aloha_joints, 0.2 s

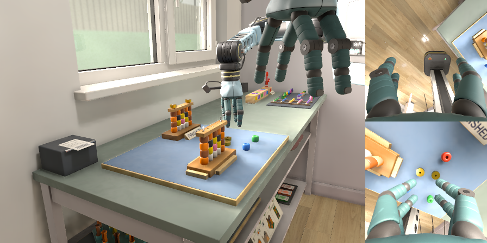R joints 102 85 -118 133 -98 79 -29, 330 -302 96, -4 1 -100, -23 -97 0, 36, tips 19 -26 131, 19 26 131, -19 26 131, -19 -26 131. L joints 114 48 -97 105 -72 97 -33, 446 185 289, 0 0 -100, 0 -100 0, 112, tips 19 66 131, 19 -66 131, -19 -66 131, -19 66 131. Torso joints 638. Base. Camera 684 526 337, -21 -94 -26, -97 23 -4
[1.994, 0.845, -1.695, 1.835, -1.250, 1.684, -0.579, 1.00, 0.019, 0.066, 0.131, 0.019, -0.066, 0.131, -0.019, -0.066, 0.131, -0.019, 0.066, 0.131, 1.788, 1.491, -2.053, 2.323, -1.706, 1.381, -0.499, 0.32, 0.019, -0.026, 0.131, 0.019, 0.026, 0.131, -0.019, 0.026, 0.131, -0.019, -0.026, 0.131, 0.638, 0.000, 0.000, 0.000]

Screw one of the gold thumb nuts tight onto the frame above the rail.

[1.994, 0.845, -1.695, 1.835, -1.250, 1.684, -0.579, 1.00, 0.019, 0.066, 0.131, 0.019, -0.066, 0.131, -0.019, -0.066, 0.131, -0.019, 0.066, 0.131, 1.731, 1.542, -2.078, 2.291, -1.756, 1.362, -0.907, 0.32, 0.019, -0.026, 0.131, 0.019, 0.026, 0.131, -0.019, 0.025, 0.131, -0.019, -0.025, 0.131, 0.638, 0.000, 0.000, 0.000]
